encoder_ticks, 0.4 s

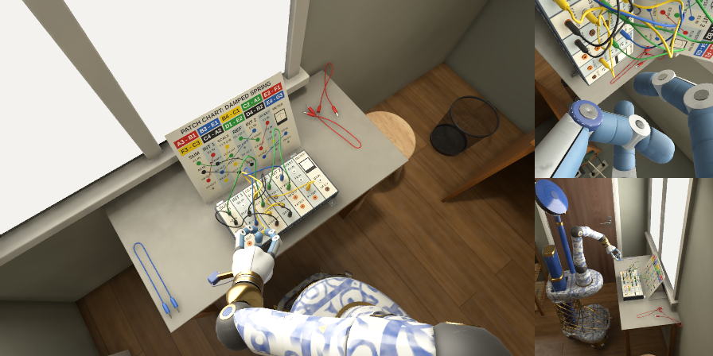R joints -58 -1 -11 132 -55 66 125, 394 85 241, 53 -53 -66, 47 -47 75, 26, tips 0 28 102, 15 9 146, -15 9 146. Torso joints 458. Base. Camera 262 165 995, 30 -22 -93, -58 -82 1
1387,2040,1928,3555,1417,2796,3470,26,0,28,102,15,9,146,-15,9,146,458,0,0,2048

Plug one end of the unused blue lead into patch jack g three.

1386,2041,1928,3554,1417,2796,3470,26,0,28,102,15,9,146,-15,9,146,458,-1,79,2049
